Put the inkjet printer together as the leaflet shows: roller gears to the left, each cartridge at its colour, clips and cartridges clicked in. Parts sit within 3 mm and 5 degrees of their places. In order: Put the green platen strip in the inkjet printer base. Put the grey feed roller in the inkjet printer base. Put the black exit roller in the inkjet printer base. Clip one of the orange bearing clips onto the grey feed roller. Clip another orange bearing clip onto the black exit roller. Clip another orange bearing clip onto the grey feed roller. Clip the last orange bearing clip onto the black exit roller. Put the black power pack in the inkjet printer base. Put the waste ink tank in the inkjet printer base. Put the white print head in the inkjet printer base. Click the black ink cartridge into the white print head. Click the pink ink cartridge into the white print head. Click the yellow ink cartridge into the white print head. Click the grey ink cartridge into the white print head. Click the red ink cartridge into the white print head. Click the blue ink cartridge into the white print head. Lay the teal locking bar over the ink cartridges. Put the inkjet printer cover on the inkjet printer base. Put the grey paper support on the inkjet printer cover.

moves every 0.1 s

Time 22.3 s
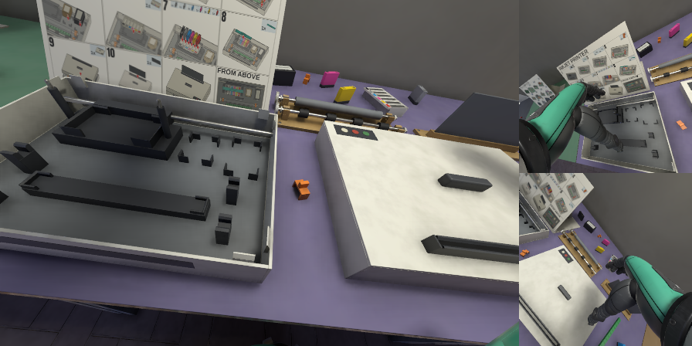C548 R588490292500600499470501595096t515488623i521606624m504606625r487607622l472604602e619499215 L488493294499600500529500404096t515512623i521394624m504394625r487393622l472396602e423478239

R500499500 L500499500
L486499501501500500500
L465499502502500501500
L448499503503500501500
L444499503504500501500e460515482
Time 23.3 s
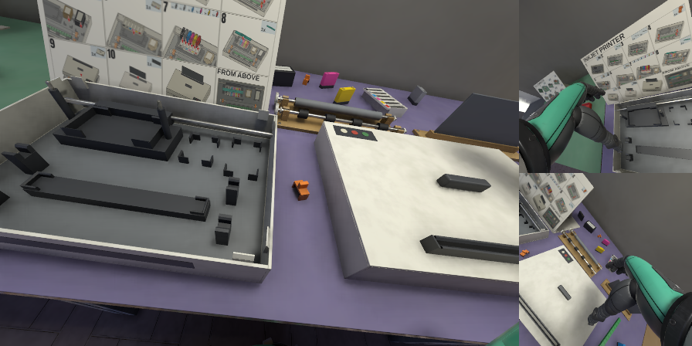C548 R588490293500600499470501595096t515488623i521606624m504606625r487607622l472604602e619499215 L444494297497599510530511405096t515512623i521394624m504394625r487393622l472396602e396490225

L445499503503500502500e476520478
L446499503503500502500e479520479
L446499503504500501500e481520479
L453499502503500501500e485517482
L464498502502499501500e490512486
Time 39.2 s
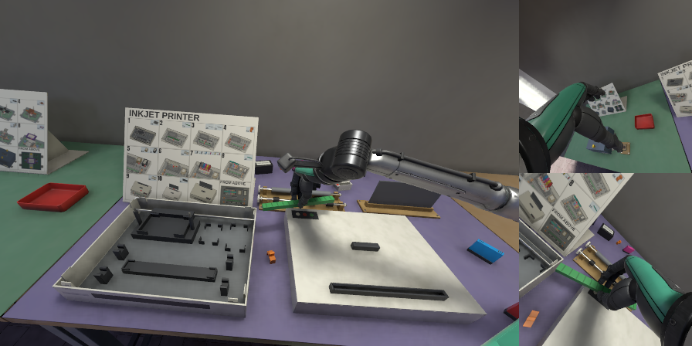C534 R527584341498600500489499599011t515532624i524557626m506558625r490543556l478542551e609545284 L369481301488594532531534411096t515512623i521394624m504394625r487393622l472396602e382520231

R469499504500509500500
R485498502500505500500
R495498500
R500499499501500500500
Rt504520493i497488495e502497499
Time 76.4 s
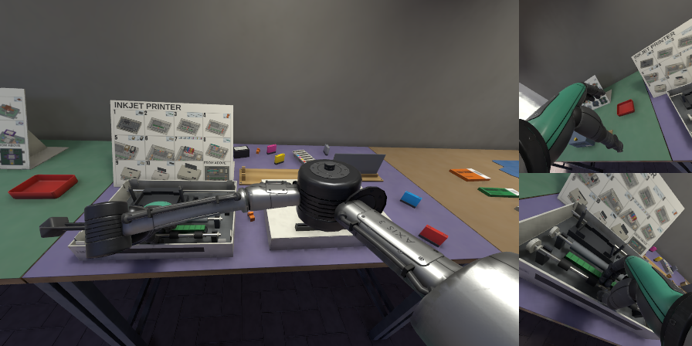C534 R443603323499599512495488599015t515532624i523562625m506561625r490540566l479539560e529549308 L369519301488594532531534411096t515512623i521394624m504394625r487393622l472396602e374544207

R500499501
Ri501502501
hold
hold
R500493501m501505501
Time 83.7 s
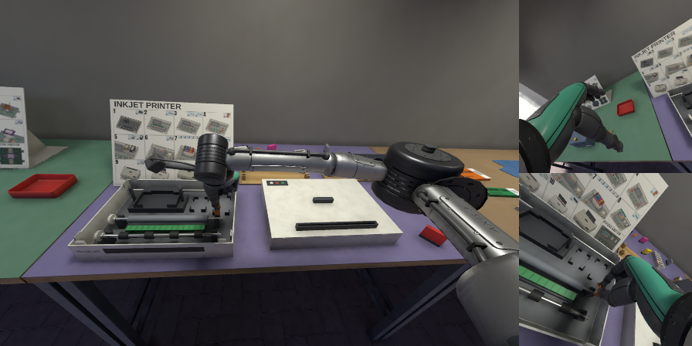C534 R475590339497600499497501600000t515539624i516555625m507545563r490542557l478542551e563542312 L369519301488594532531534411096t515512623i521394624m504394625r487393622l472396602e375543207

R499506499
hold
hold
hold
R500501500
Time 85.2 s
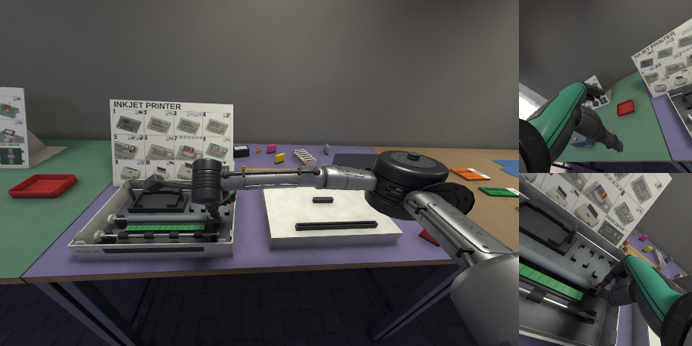C534 R474598339497600504499496600000t515539624i516555625m507545563r490542556l478542551e561545312 L369519301488594532530534411096t515512623i521394624m504394625r487393622l472396602e374543207

hold
hold
R500503500499501499500
R500507500499502499500
R501510500499502499500e497502500
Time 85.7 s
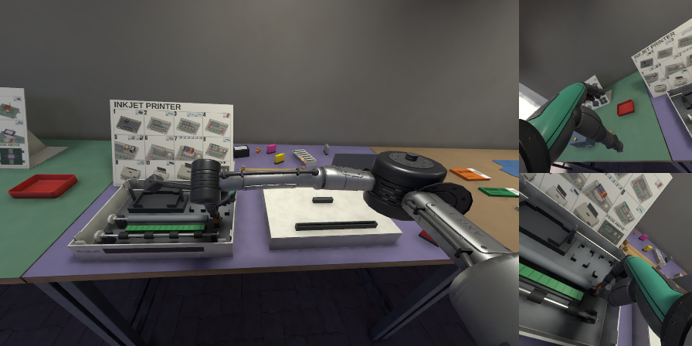C534 R474598339498600503500497600000t515539624i516554625m507545563r490542556l478542551e561546312 L369519301488594532530534411096t515512623i521394624m504394625r487393622l472396602e374543207

R502513500499502499500
R502516500498501498500
R503518500
R503519500
R502517500
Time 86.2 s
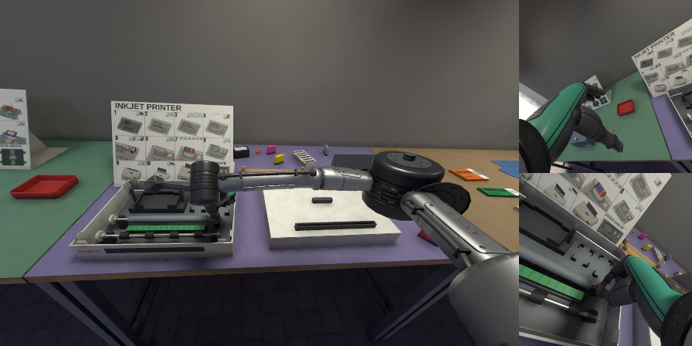C534 R474598340498600504502496600000t515539623i516555625m507545563r490542556l478542551e560546313 L369519301488594532530534411096t515512623i521394624m504394625r487393622l472396602e374544208

R502509501499499499500
R501501501500498500500t501507498i501493498
R501500501500498500500t500502499i500497499
R500500500t500499500i500500499
Rt500499500i500501500
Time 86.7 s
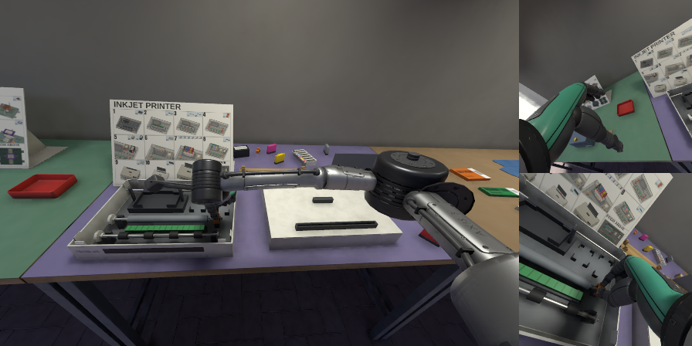C534 R474598339497600503499497600000t515538624i516556625m507545562r490542556l478542551e561545311 L369519301488594532530534411096t515512623i521394624m504394625r487393622l472396602e374543207

Rt500498500i500502500
hold
Ri500501500
hold
Rt500498501
Rt500497501
hold
Rt500494501i500502500
Rt500493501i499503500
hold
Rt500493501
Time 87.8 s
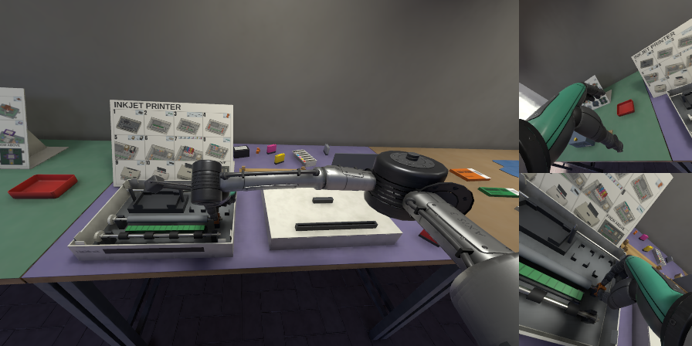C534 R474598339498600503499497600005t515533624i516560625m507545562r490542556l478542551e561545312 L369519301488594532530534411096t515512623i521394624m504394625r487393622l472396602e374543207

Rt500498500m500500502r500499502l500499501
Rt500500499
Rt500502500m500499503
Rt500501500i500501500m500498504r500500503l500500502
Rm500500503r500500504l501499505
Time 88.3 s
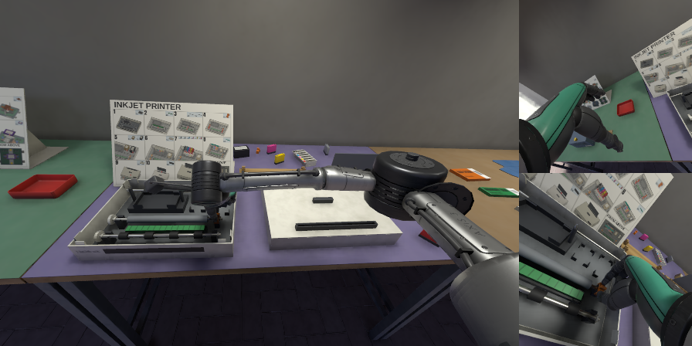C534 R474598339498600503499497600006t515532624i515561625m507544566r490541559l478541553e561545312 L369519301488594532530534411096t515512623i521394624m504394625r487393622l472396602e374543207

R500497500i500501500m500500503r500499503
R500488500m500500502r500500502l501499504
R503478502500501500500t500499500m500500502r500500502l500500502
R519473509500505500500m500500502r500500502l500500502e515487498
R536475517500509500500t500498500i500501500m500500502r500500502e526487496
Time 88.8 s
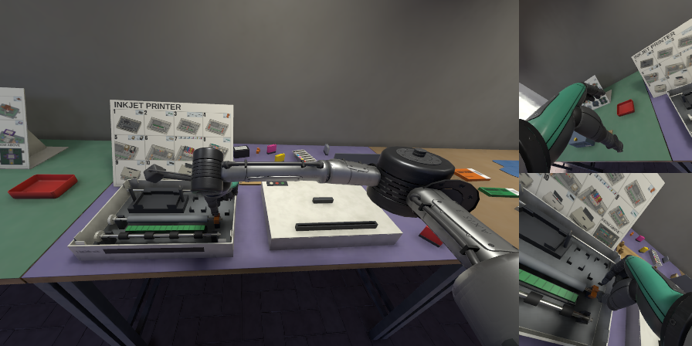C534 R477592340498600503502497600007t515531624i516562625m507543569r490541563l479540558e564542311 L369519301488594532531534411096t515512623i521394624m504394625r487393622l472396602e374543207

R548482523499511500500m500500502r500500502e534492493
R552491525499511499500m499500502r500500502e535498491
R553495527499511500500m499500502e535499488
R552498526500511500500m500500502r500499501e533500487
R553498526500511500500m500500502e531500486
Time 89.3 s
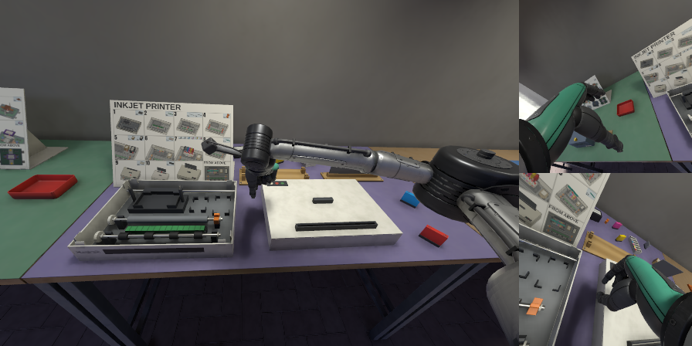C534 R503587353498600503521498598009t515530624i516564625m506543572r490541566l479540559e582540306 L369519301488594532530534411096t515512623i521394624m504394625r487393622l472396602e374543207

R553499526499512499500m500500502e528501486
R553498527499512499500e525500486
R553499526500511500500e523500486
R553500525500511500500e521501486
R553499525500511500500e517501488
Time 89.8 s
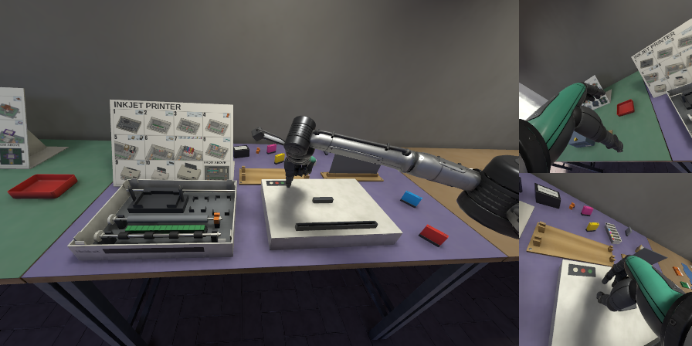C534 R530587366499600502541499591009t515530624i516564625m506543574r490540566l479540559e595540299 L369519301488594532530534411096t515512623i521394624m504394625r487393622l472396602e374543207

R552498526500511500500e514500489
R553499526500512500500e511501491
R552498526500512500500e508501493
R553500525499511499500e506500495
R553499525500511499500
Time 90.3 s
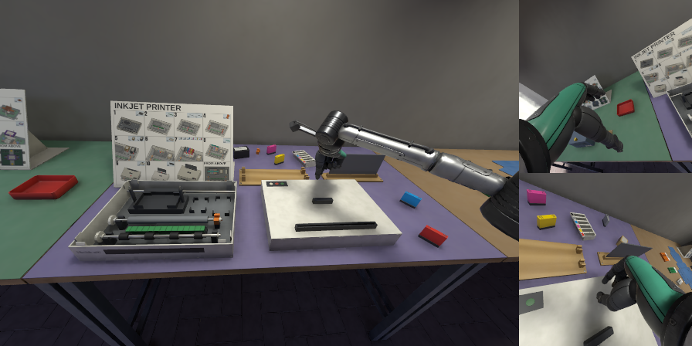C534 R557587380499600501559500581009t515530624i516564625m506543574r490540566l479540559e600540295 L369519301488594532531534411096t515512623i521394624m504394625r487393622l472396602e374544207

R553499526500511500500
R553499526500512500500
R550499524500511500500
R541498519501509500500
R528498514501506499500
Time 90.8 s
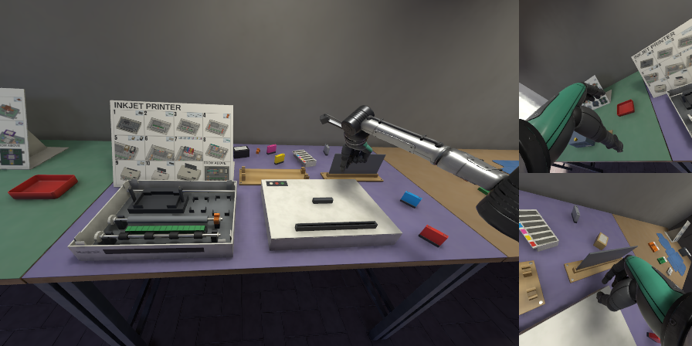C534 R583587392498600500573501568009t515530624i516564625m506543574r490540566l479540559e599540296 L369519301488594532530534411096t515512623i521394624m504394625r487393622l472396602e374544207

R514499507
R504499503
hold
R499498500500500500500
hold
B499500501
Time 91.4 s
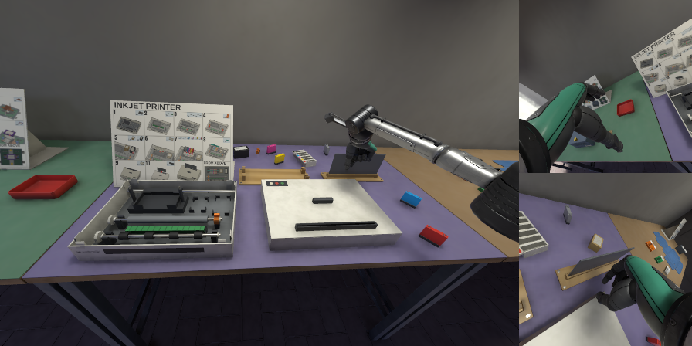C534 R587587394499600501575500566009t515530624i516564625m506543574r490540566l479540559e597540297 L369519301488594532531534411096t515512623i521394624m504394625r487393622l472396602e374544207

B494498511
B486494528
B480491542
B478491544
B482493535
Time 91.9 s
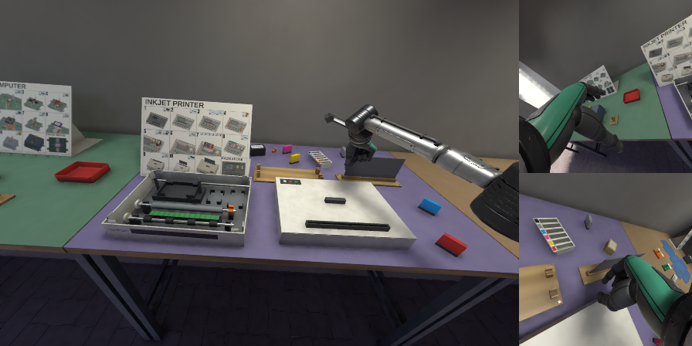C534 R587586395499600501575500567009t515530624i516564625m506543574r490540566l479540559e598540297 L369519301488594532530534411096t515512623i521394624m504394625r487393622l472396602e373544210

B491496520
L499501505499500500500 B502493516
R499503504 B511484527
B518473544
B522466556
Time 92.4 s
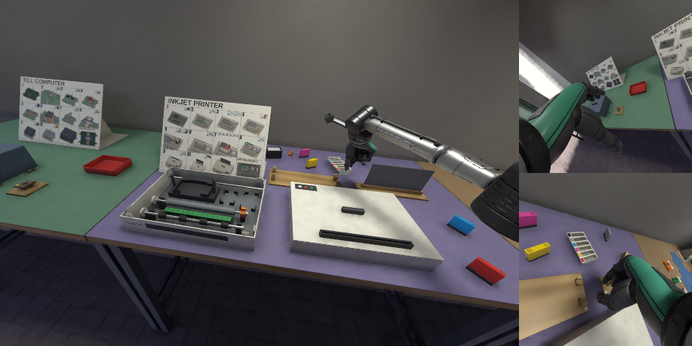C534 R587586395500600501575500567009t515530624i516564625m506543574r490540566l479540559e599540293 L369519301488594532531534411096t515512623i521394624m504394625r487393622l472396602e373544208

B524463562
B524464560
B520470551
B514479535
B507490517
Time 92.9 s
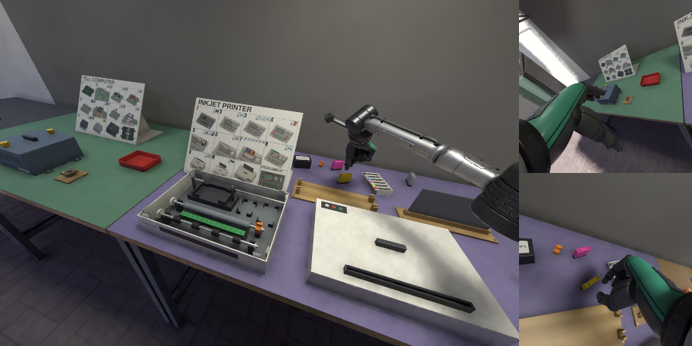C534 R587587394499600500575500566009t515530624i516564625m506543574r490540566l479540559e597540294 L369519301488594531530534411096t515512623i521394624m504394625r487393622l472396602e373543206

B507491509
B512484512
B521472520
B528464524
B532460527
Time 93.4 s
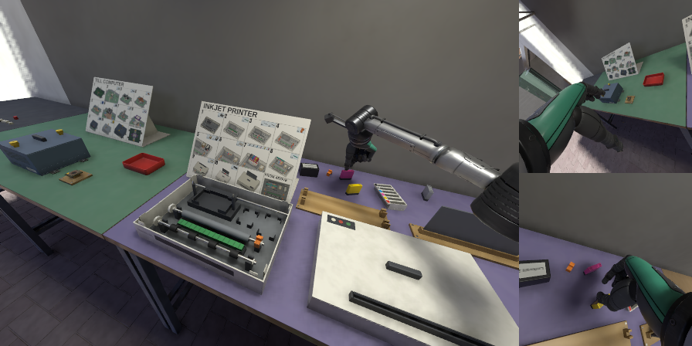C534 R587587395499600501575500567009t515530624i516564625m506543574r490540566l479540559e597540293 L369519301488594532530534411096t515512623i521394624m504394625r487393622l472396602e373544206

B531461528
B527465526
B521473520
B512485511
hold
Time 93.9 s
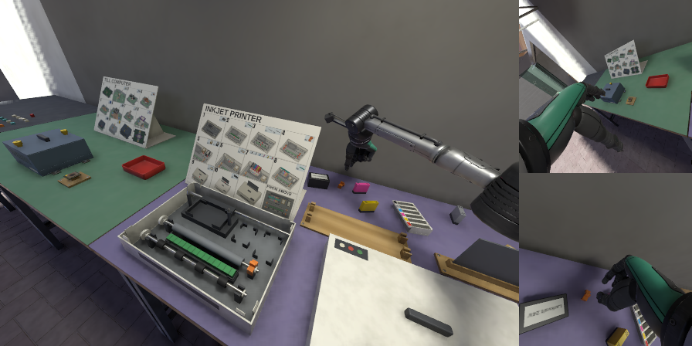C534 R587588394499600500575501566009t515530624i516564625m506543574r490540566l479540559e597540295 L369519301488594531530534411096t515512623i521394624m504394625r487393622l472396602e373543206

hold
hold
hold
hold
hold
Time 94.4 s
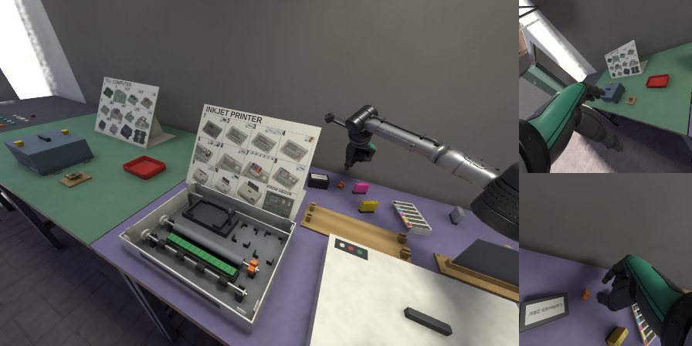C534 R587587394499600501575500567009t515530624i516564625m506543574r490540566l479540559e597540296 L369519301488594532530534411096t515512623i521394624m504394625r487393622l472396602e374543207

hold
hold
hold
hold
R499520500
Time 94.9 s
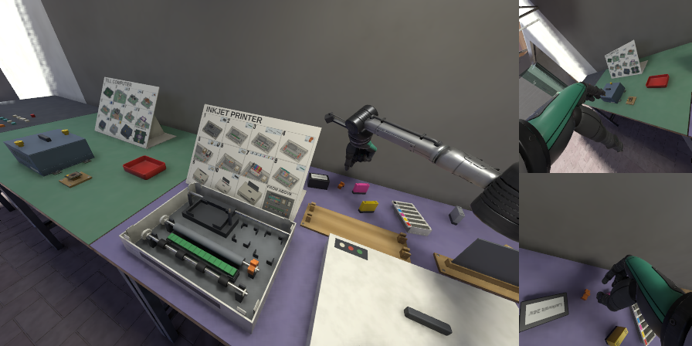C534 R587587395499600501575500566009t515530624i516564625m506543574r490540566l479540559e598540296 L369519301488594532530534411096t515512623i521394624m504394625r487393622l472396602e374544207

R497537499501500501500
R498531499
R500510500501500500500
hold
hold
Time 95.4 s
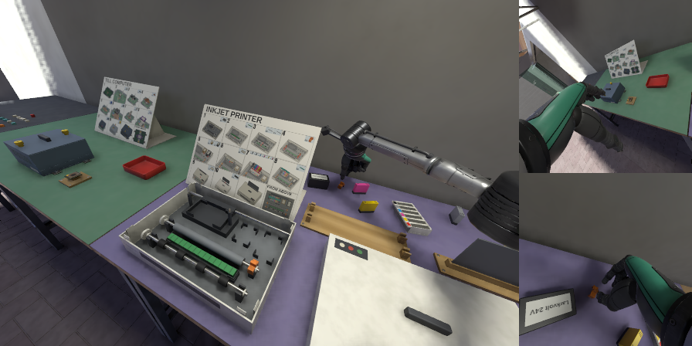C534 R586597394499600502575500567009t515530624i516564625m506543574r490540566l479540559e598544296 L369519301488594532530534411096t515512623i521394624m504394625r487393622l472396602e374543207

R500512499
R501523499500500501500
R501522499
R500511500
hold
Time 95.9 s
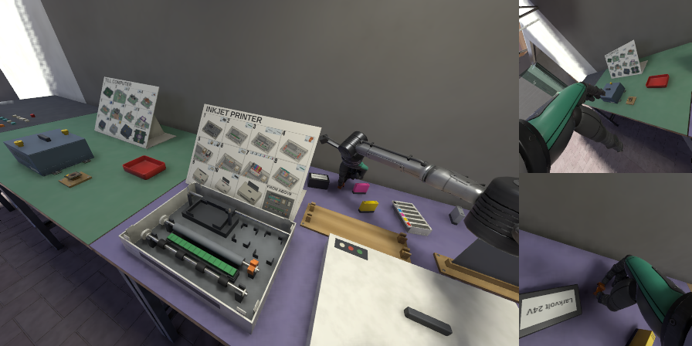C534 R586605394498600502575500566009t515530624i516564625m506543574r490540566l479540559e597546296 L369519301488594532530534411096t515512623i521394624m504394625r487393622l472396602e374543207

R500500499
hold
R500499500t500504500i500496500
hold
Ri500496500
